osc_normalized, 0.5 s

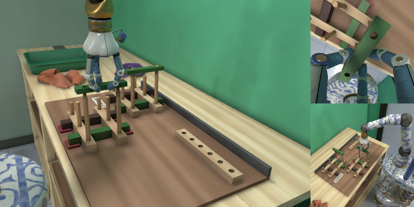R 415 169 206, 0 5 -100, 2 -100 -5, 28, tips 0 -26 147, 17 11 146, -17 10 146. Base. Camera 195 -541 472, 44 81 -40, 88 -47 2

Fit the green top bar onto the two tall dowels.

[0.002, 0.002, -0.046, 0.000, 0.000, 0.000, 0.59, 0.000, -0.085, 0.031, 0.014, 0.049, 0.013, -0.019, 0.055, 0.015, 0.000, 0.000, 0.000]
